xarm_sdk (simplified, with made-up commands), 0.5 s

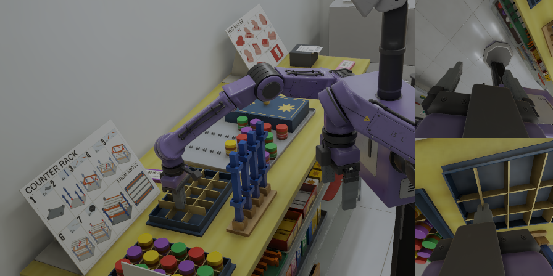R 636 -171 52, -3 2 -100, -61 -79 0, 1. L 331 302 347, 0 0 -100, -1 -100 0, 94. Base. Camera 739 1169 1035, -14 -86 -49, -97 21 -11
right.set_servo_cartesian([635.6, -171.1, 52.2, -179.8, 2.0, -37.4])
right.set_gripper_position(10)
left.set_servo_cartesian([331.5, 302.1, 347.4, 179.9, 0.0, -0.5])
left.set_gripper_position(850)
base.move(0.0, 0.0, 0.0)

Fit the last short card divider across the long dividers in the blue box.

right.set_servo_cartesian([634.6, -169.5, 35.7, -180.1, -0.4, -37.5])
right.set_gripper_position(1)
left.set_servo_cartesian([332.2, 301.8, 347.3, 179.9, 0.0, -0.5])
